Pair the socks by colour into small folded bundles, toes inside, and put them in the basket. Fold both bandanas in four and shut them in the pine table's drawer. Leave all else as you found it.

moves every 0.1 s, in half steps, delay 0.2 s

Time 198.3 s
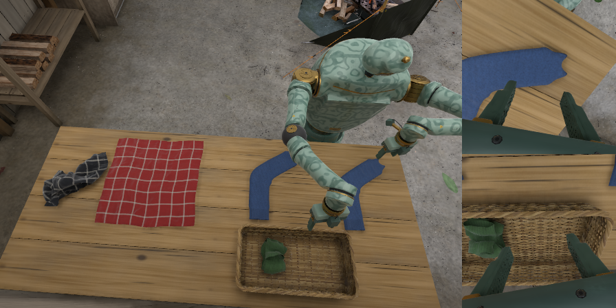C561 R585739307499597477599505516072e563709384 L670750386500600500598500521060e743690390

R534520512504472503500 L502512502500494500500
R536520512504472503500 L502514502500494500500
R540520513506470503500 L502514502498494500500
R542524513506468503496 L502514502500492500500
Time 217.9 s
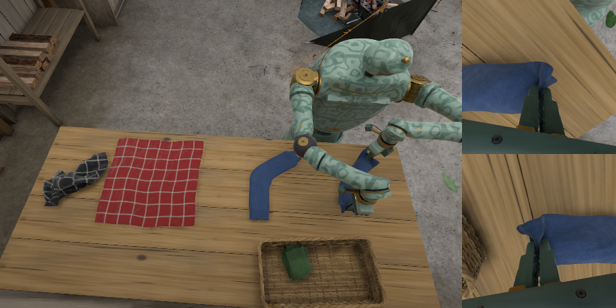C561 R622757331500600500506500600005e575722382 L657757389500600500588500548004e728689383

R468472509 L474472512
R481482505 L486484508
L495494503
hold
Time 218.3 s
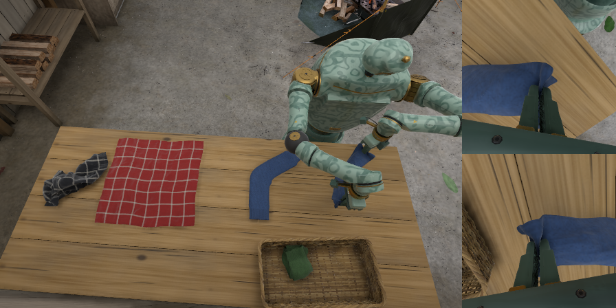C561 R614750333500600500506500600005e566717383 L649750391500600500588500548004e720683383

hold
hold
hold
B500499500
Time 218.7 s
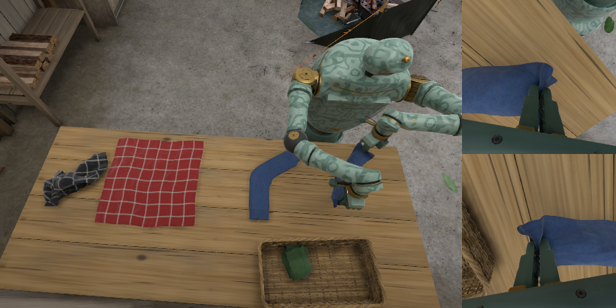C561 R613749333500600500506500600005e565716383 L649749392500600500588500548004e720682383

B500493500
B500482500
B500471500
B501460500
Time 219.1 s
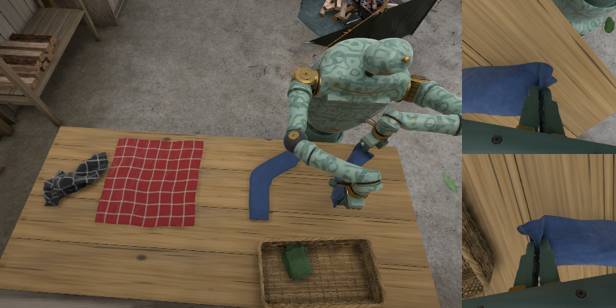C561 R612749333500600500506500600005e564716383 L648749392500600500588501548004e719682384

B501451500
B501443500
B501438500
B501435500
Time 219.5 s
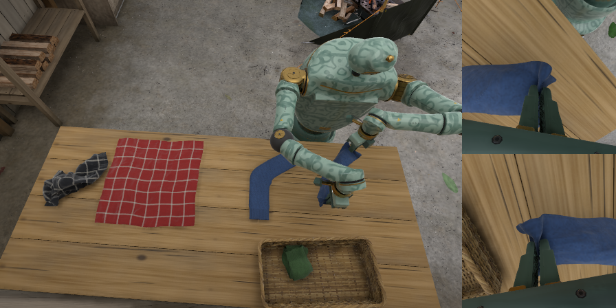C561 R597749334500600500506500600005e549716384 L633749392500600500588501548004e703683384

B502431501
B503431503
B501431504
B501437502
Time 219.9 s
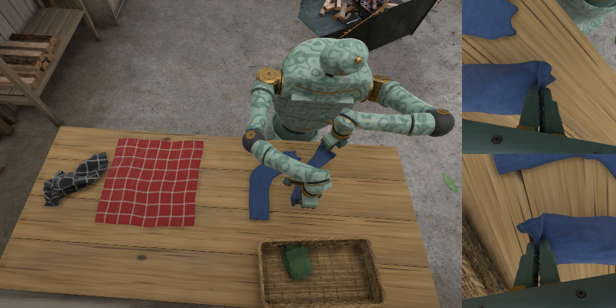C561 R565749336500600500506500600005e515716386 L602749394500600500588500547004e669682386

B501446498
B500455498
B499465498
B500475499
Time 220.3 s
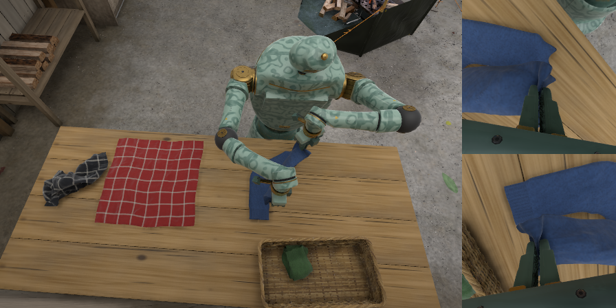C561 R543749336500600501505499600005e496716386 L579749394500600500587500548004e651683387

B500487499
hold
hold
hold
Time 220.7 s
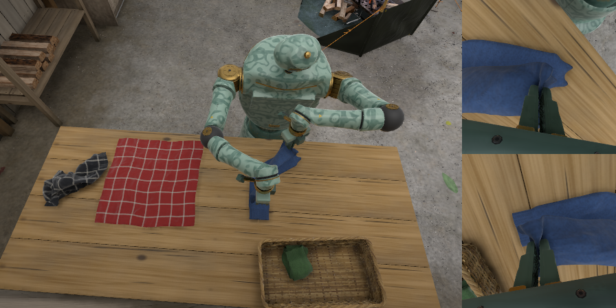C561 R531749337500600500505500600005e484716387 L567749395500600500588500548004e639682387

hold
hold
hold
hold
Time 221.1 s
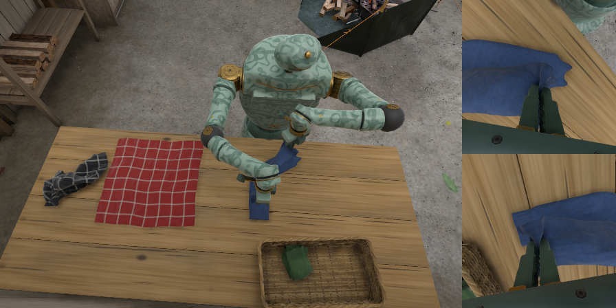C561 R532749337500600500506500600005e485716387 L568749395500600500588500548004e639682387

R494510511 L491510507
R488522520 L482522511
R488528522 L480528513
R491528519 L484528509
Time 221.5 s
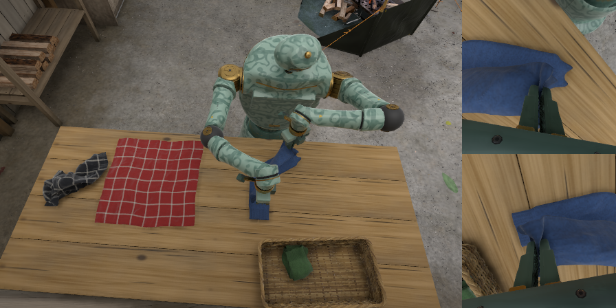C561 R532750338500600500506500600005e484717387 L567750396500600500588500548004e638683387

R495528515 L488530508
R496530513 L491528507
R496530510 L495528505
R499530506 L498530502
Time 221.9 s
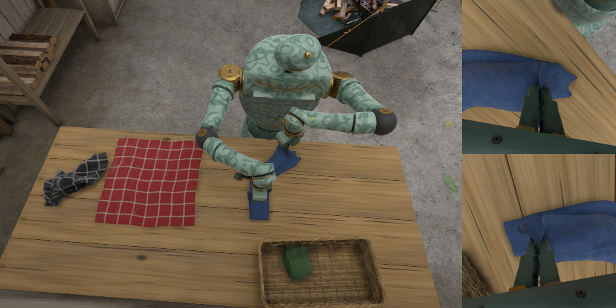C561 R530756342500600500506500600005e479721388 L564756398500600500588500548004e633686385

R504528501 L502530500
R506530499 L507530497
R509532495 L511530494
R514532492 L512532492e514528492
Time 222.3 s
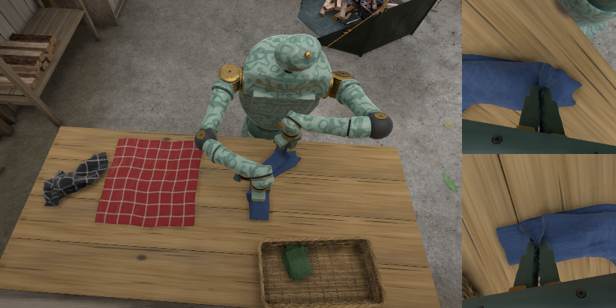C561 R529762343500600500506500600005e478726389 L563762398500600500588500548004e632689383

R514530490498500500500 L514530492e515532492
R514528492 L514528492
R511526494 L512528492
R509524495e516524501 L509526493
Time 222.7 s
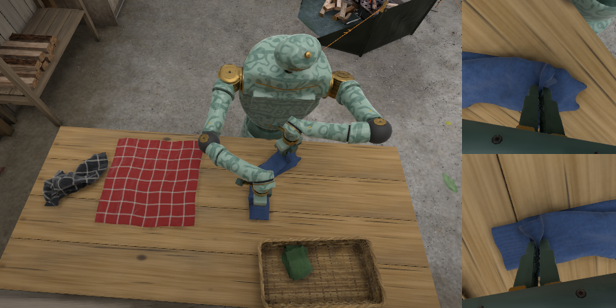C561 R532769341500600500506500600005e481731389 L565769396500600500588500548004e634695381

R507522495 L509526495
R507522495 L509524495
R507518497 L505520495
R504516499500500500504 L505516497500500500504
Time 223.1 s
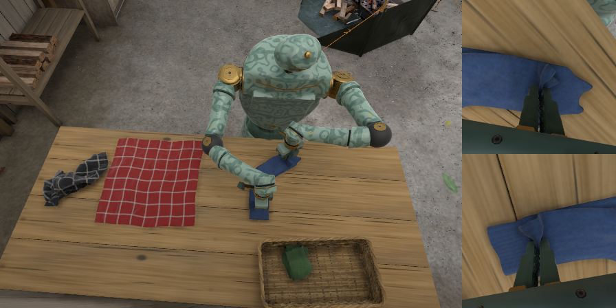C561 R534775340500600500506500600005e484736390 L568775395500600500588500548004e636700381

R502510498 L502510498
R500504500500500500512 L502506500500498500510
R500502500
R498502498500500500521 L502502502500500500509
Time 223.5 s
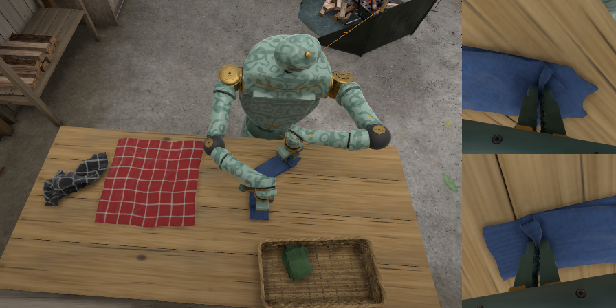C561 R535778339500600500505500600005e485738390 L569779394500600500588500548006e637703380

R499502494 L505502505
R499500492500500500527 L507502505500500500509
R500500490 L509502506
R500500488500500500509 L511502508500500500509
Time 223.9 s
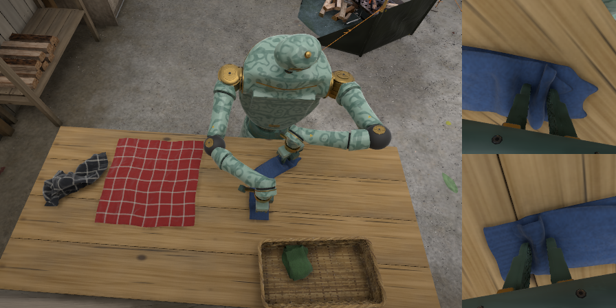C561 R534779338500600500506500600025e486738390 L569779394500600500588500548023e637703380

R500500486 L513502508
R498500486498500502509 L513502508500500498509
R498500487 L513502508
R500500488498500500508 L513502508500500500509
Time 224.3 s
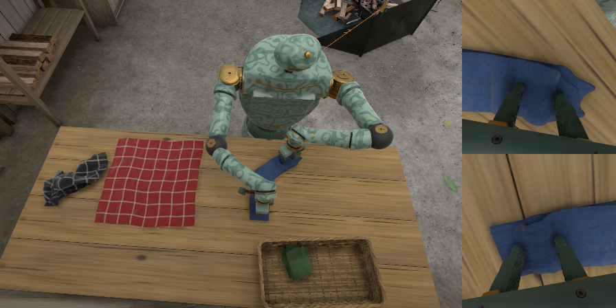C561 R534779336500600501506499600043e488737389 L571779395499600500587501549040e639703381

R500500490 L513502508
R499500492500500500500 L511500508
R499494494 L509494506
R499486494 L509488506
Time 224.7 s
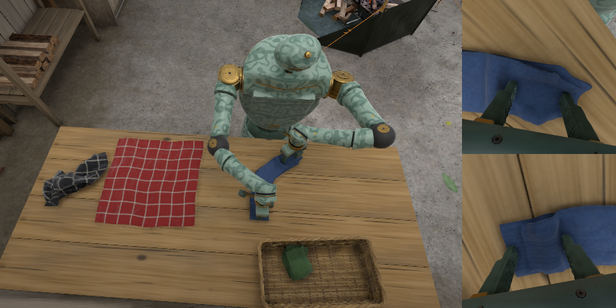C561 R534779333500600500506500600060e490737389 L573779397499600500587501549058e641702381

R501476496 L507476505
R500466498498500500503 L505466505500502500504
R500460500 L505458505
R500460500500500500500 L505458505
